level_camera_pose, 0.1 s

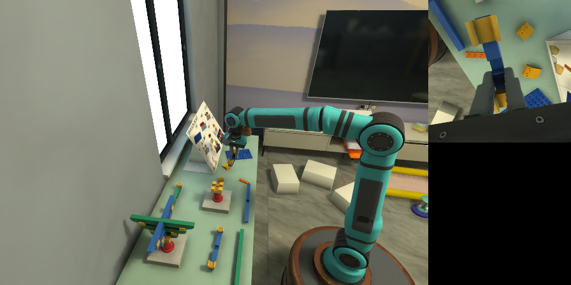R 92 723 946, 0 100 1, -93 0 37, 15. Camera 1639, -1 56 83, 100 2 0
R523681486500600501407500537015

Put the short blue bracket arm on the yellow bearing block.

R514681473500600500404500529008
